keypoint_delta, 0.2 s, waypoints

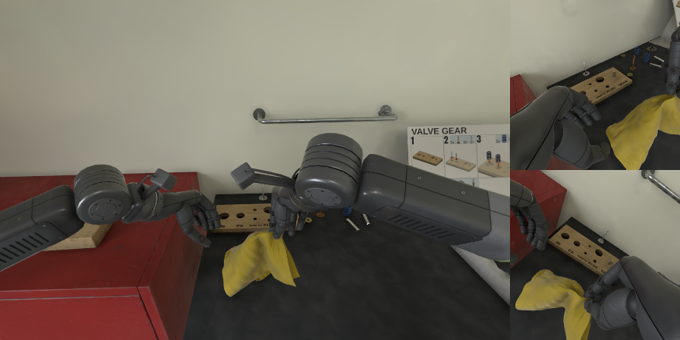R 38 330 349, -14 99 -1, -6 0 100, 0, tips 18 40 123, 23 54 127, 7 51 125, -13 47 121, -28 49 109. L -104 356 377, 48 87 -8, -24 4 -97, 35, tips 15 -22 125, 21 -72 125, 4 -72 125, -12 -72 121, -27 -74 109. Base. Head 9 20. Camera 503, -1 48 88, 100 2 0

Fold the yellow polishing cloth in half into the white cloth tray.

R500500500t504538477i494468483m498488493r500500500l500500500 L495508499516491496510492508t500504500i500496500m500496500r500496500l500496500 B500500500
